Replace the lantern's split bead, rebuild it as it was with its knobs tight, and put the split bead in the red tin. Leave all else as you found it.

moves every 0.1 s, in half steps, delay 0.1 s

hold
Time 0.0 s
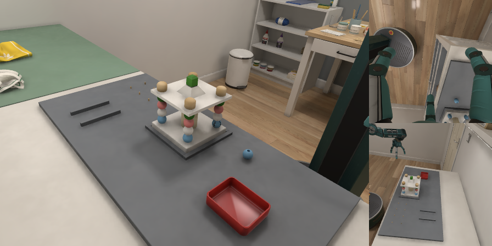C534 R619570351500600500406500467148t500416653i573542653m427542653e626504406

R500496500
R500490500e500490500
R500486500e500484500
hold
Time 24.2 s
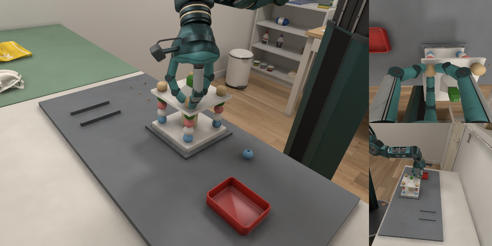C534 R506568376499600500471500596019t500481652i516509651m485509651e556514432

R498500499501382498500
R500498500501386498500t500512495i487492493m514492493
R500498500501408498500t500504499i495497498m505497498
R500498500501440498500t500499500i501500500m499500500
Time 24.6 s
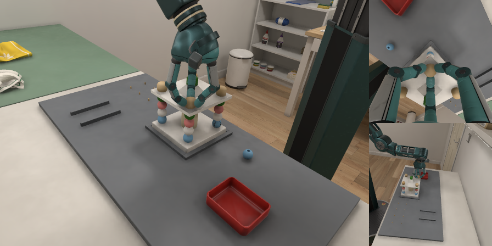C534 R506568376499600500411500545020t500481652i516509651m485509652e545505424

R500500500500486500500t500499500i501501500
R500500500502530501500t500498499i502501499m499501499
R499500502502574501500t500498500i502501500m499501500
R499500502500602500500t500495500i504503500m495503500
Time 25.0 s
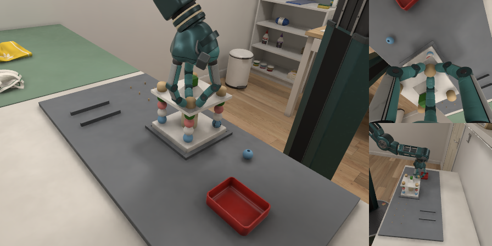C534 R506567375500600500410500544025t500479652i518510651m483510652e542502422

R502502501498614499500t500495500i504503501m494503500
R502500501500616500500i504502501
R502500501500618500500m498501501
R502500501499618502500t500502501i499499501m501499501
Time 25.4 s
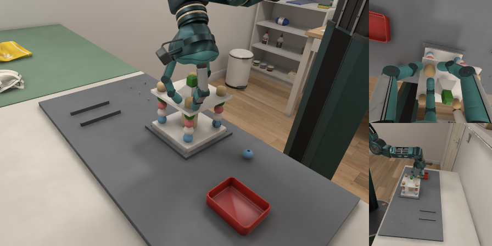C534 R506567376500600501470499595036t500473652i522513652m477513652e552512430

R503500499499616502500t500508500i496498500m507496500
R503500499499610502500t500507500m504497500
R501500498497578501500t500505500i495497500m505497500
R501500498498540499500t500499500i496498500m504498500
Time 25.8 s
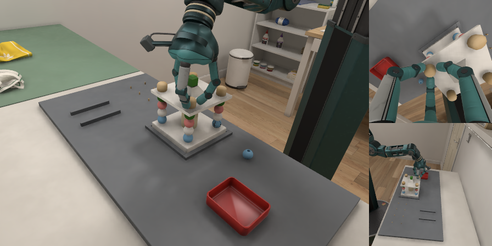C534 R506567376500600500547500588026t500480652i519511652m481511652e563517434

R500500500500508500500t500502499i497498499m503498499
R500500500500484500500t500507497i492495495m509495495
R500502500502444501500t500509496i490494494m511494494
R500500500503406499500t500510496i488493494m512493493
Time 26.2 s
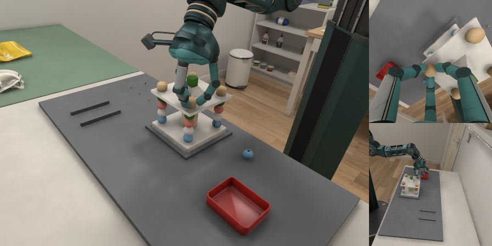C534 R506568376500600500548500588021t500481652i516509652m484509652e564518435

R499500502501386498500t500510496i488493494m513493493
R499500502498382499500t500511495i486492492m515492492
R499498502498382499500t500513494i484491491m516491491
R499498502500382500500t500514493i482490489m518490489
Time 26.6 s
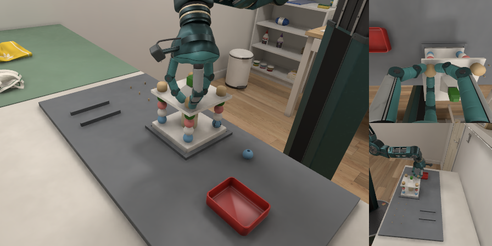C534 R506568375499600500471500596020t500482651i516509651m484509652e556514432

R499500502501382498500
R499498502501388498500t500511495i487492493m514492493
R500498500501410498500t500504499i495497498m505497498
R500498500500438500500t500499500i501500500m499500500
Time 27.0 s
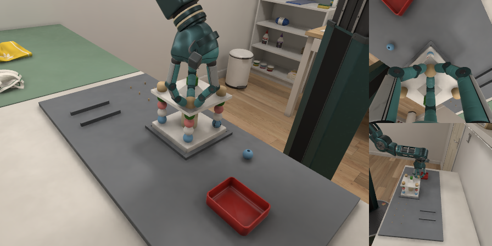C534 R506568375500600500411500545020t500482651i516509651m484509652e544505424

R500498500500468500500t500499500i501501500m499501500
R499500502500488500500t500498500i502501500m499501500
Rt500498500i502501500m498501500
R500500500t500495500i504502500m496503500
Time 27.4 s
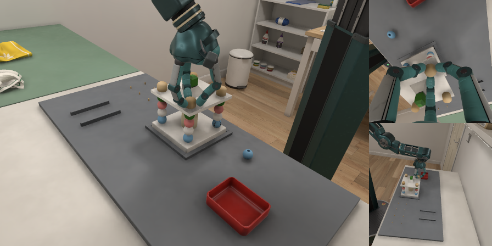C534 R506567376500600499403500525025t500479652i518511652m482510652e541500420

Rt500495500i504502500m495503500
Rt500496500
R500500500500516500500i502501500
R499500502500536500500
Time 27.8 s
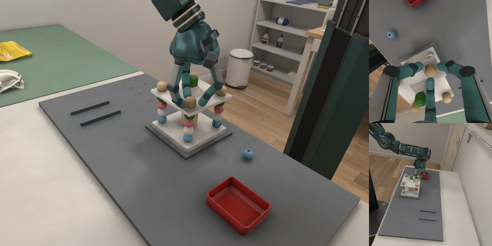C534 R506567375500600500403500526035t500474652i522513652m478513652e541500420

R499500502500568500500t500499500
R499500502502596501500
R502500501500612500500
R502500501500618500500
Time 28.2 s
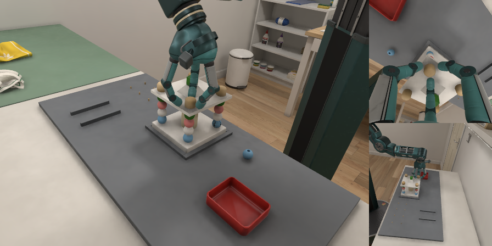C534 R506567376500600501431499572036t500473652i523513652m477513652e546506426

R502500501500618500500
R503500499499616502500m501500500
R503500499499616502500t500506500i495497500m506497500
R503500499499614502500i497498500m504498500
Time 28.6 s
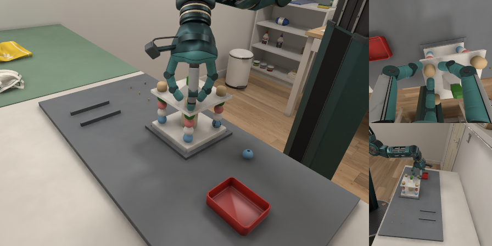C534 R506567376500600501507499600036t500473652i523513652m477513652e558515433

R501500498497586501500t500505499i494496498m506496498
R501500498497548501500t500501500i499499500m502499500
R500500500500514500500t500503501i497499501m503498501
R500500500500490500500m498501501
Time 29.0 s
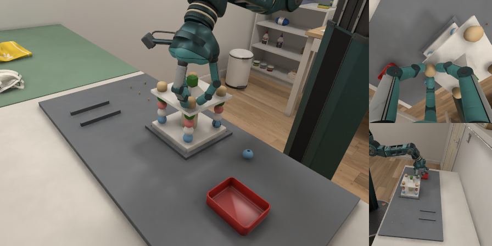C534 R506567375500600500556501583025t500479652i518510651m482510652e564518435

R500502500503452499500t500504500i497498500
R499502502503412499500t500503498i495497497m506496497
R499500502501388498500t500508495i490494494m513493494
R502500501498382499500t500513493i486492492m518490491
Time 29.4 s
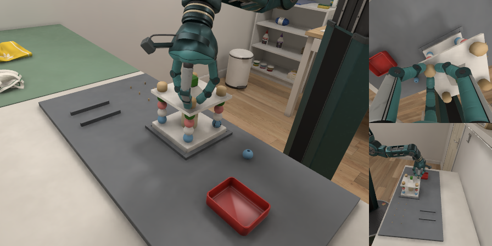C534 R506567376500600501517499599022t500480653i516509651m483510652e561517434

R500500500498382499500t500516493i485491492m518489490
R500498500500382500500t500516492i484491491m519489489
R500498500500384500500i485491491
R500498500501386498500t500513494i487492493m516490491
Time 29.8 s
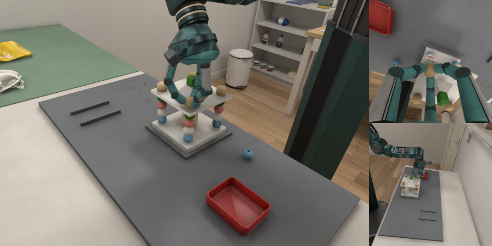C534 R506567375499600500437499578019t500481652i514508651m484509652e550510429

R502498501501404498500t500506498i495497498m507496497
R501498503501432498500t500499500i501500500m499500500
R501498503500478500500t500499500
R501500503500522500500t500498500i501501500m499501500
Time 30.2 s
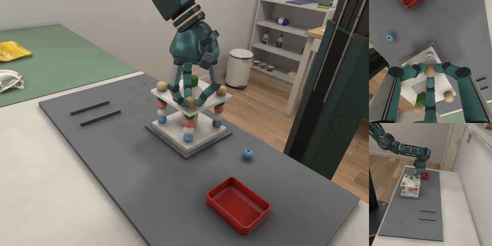C534 R506567375500600500404500529022t500480652i516509651m483510652e542501421

R499500502500566500500t500498500i501501500m498501500
R499500502500596500500t500496500i504502500m496502500
R502500501500612500500t500495500i506503500m496503500
R502500501499618502500i505503501
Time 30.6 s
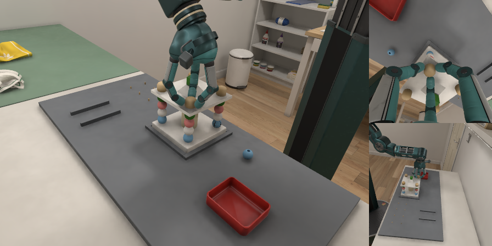C534 R506567376500600501431499572029t500476652i518511651m480512652e546506426

R500500500499618502500m498501500
R503500499497616501500t500502500i500500501m501500500
R503500499498616499500t500505500i497498500m504498500
R502500501500614500500t500505500i496498500
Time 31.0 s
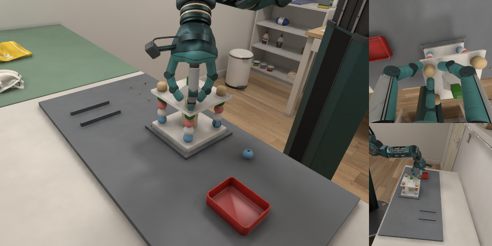C534 R506567376500600500507500600034t500475652i522513652m478513652e558515433

R501498498499586502500t500505500i496498500m504498500
R499500497499548502500t500505500i496498500m504498500
R500500500500514500500i496498500m504498500
R500500500500490500500t500504498i496497498m505497498
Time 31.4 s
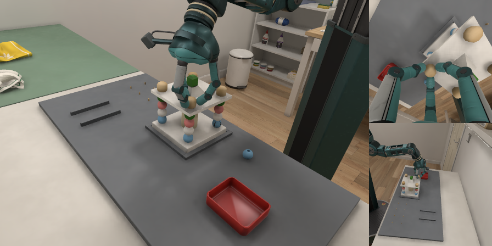C534 R506567375500600500556500583024t500481653i517510652m482510653e564518434

R502502501500452500500t500508496i491495495m511494494
R500502500501412498500t500511495i487493493m514492492
R499500502501388498500
R499500502500382500500t500512494i487492492m514492492
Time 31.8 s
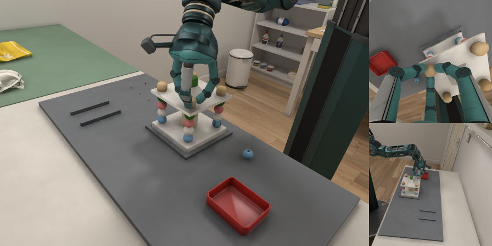C534 R506567375500600501517499599020t500481652i516509651m484509652e561517434

R499500502500382500500t500514493i485491491m516491491
R499500502500382500500t500515492i484490490m518490490
R499498502500382500500
R499498502501384498500t500513494i486492492m515491492
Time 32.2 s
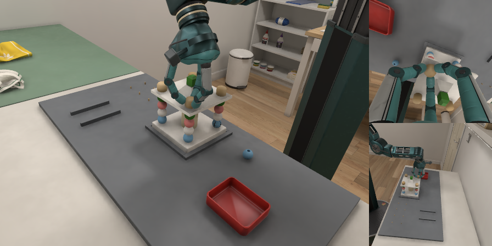C534 R506567375499600500437499578020t500482652i515509651m484509651e551510429

R500498500501404498500t500505498i494496497m506496497
R500498500501434498500t500499500i501500500m499500500
R500498500500478500500t500499500m499501500
R499500502500522500500t500498500i501501500m499501500
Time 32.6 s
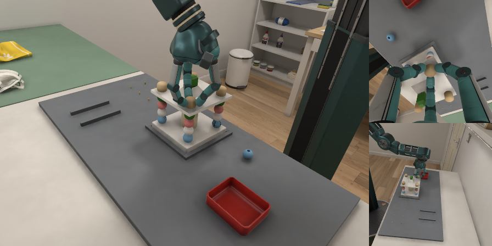C534 R506567375500600500404500530023t500480652i516510651m483510652e542501421

R499500502500566500500t500498500i502501500m498501500
R501500503500596500500t500496500i504502500m496502500
R502500501500612500500t500495500i505503500m496503500
R502500501500616500500i504502501
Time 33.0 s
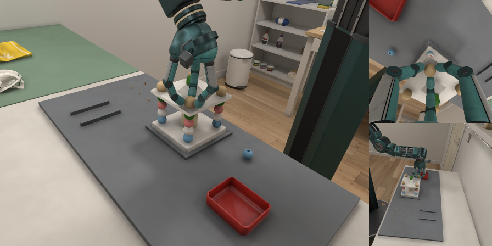C534 R506567376500600500431500572029t500476652i519511651m480512652e546506426

R500500500499618502500i503502501m498501501
R502500501499618502500t500502500i500500501m500500501
R503500499500618500500t500505500i496498500m503498500
R503500499500614500500m504498500
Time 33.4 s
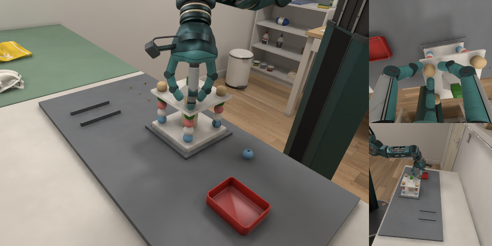C534 R506567376500600501508499600034t500475652i522513652m478513653e558515433

R501500498497586501500t500505500i496497500m504497500
R501500498497548501500t500505500i496498500m504498500
R500500500500520500500i496498500m504498500
R500500500t500503499i496498498m504497498
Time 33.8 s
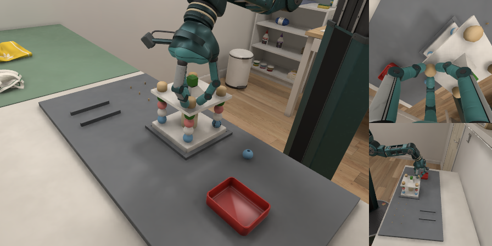C534 R506567375500600500556500583023t500480653i517510653m482510653e564518435

Rt500509495i488493493m512493493
Rt500514492i482489488m518489488
Rt500515492m518489489
R500498500500494500500t500514493
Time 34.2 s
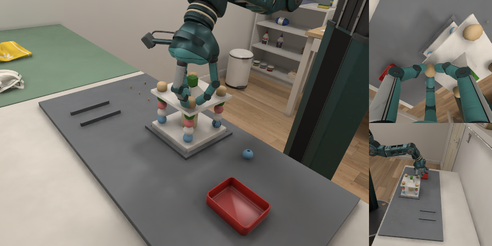C534 R506567376500600500557500582020t500482651i516509651m484509651e564518434

R500498500500484500500i483490490m517490490
R500498500500450500500
R500500500500412500500
R499500502500388500500
